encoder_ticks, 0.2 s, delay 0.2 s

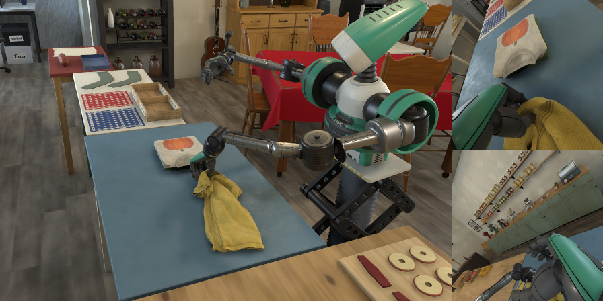R joints -42 76 65 108 151 -52 22, 445 -319 1182, 1 98 -18, 100 -1 0, 69, tips 15 4 124, 21 89 126, 4 89 125, -13 89 122, -27 91 109. L joints 83 -5 -86 49 86 -58 -22, 550 -158 838, -5 13 -99, -29 95 14, 0, tips 21 -48 122, 22 -62 127, 3 -51 123, -12 -50 121, -27 -53 109. Torso joints 234. Base. Camera 989 1003 1596, -36 -81 -46, -92 38 4
1566,2908,2793,3279,3765,1453,2296,69,15,4,124,21,89,126,4,89,125,-13,89,122,-27,91,109,2996,1994,1075,2609,3032,1392,1796,0,21,-48,122,22,-62,127,3,-51,123,-12,-50,121,-27,-53,109,234,0,0,2048

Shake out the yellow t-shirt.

1566,2907,2792,3279,3766,1453,2296,69,15,5,125,21,89,126,4,89,125,-13,89,122,-27,91,109,2997,1989,1076,2602,3032,1393,1794,0,15,-36,123,21,-60,124,4,-61,125,-12,-61,121,-27,-62,109,234,0,0,2048
